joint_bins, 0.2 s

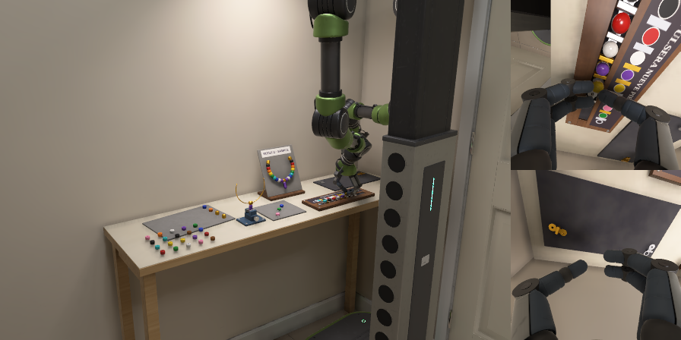R joints 11 -5 93 -35 -73 -104, 442 -342 914, 4 6 -100, -18 98 5, 21, tips 0 -20 129, 12 18 131, -12 18 130. L joints -70 -3 74 -40 -62 -85, 258 -116 826, -4 -13 -99, 99 10 -5, 5, tips 0 12 129, 12 -11 130, -12 -9 130. Torso joints 828. Base. Camera -921 1343 1487, 74 -61 -29, -63 -77 -1

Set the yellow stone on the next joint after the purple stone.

117 129 134 127 100 156 42 128 128 128 128 128 128 128 128 128 128 128 127 128 129 129 3 128 128 128 128 128 128 128 128 128 128 128 128 128
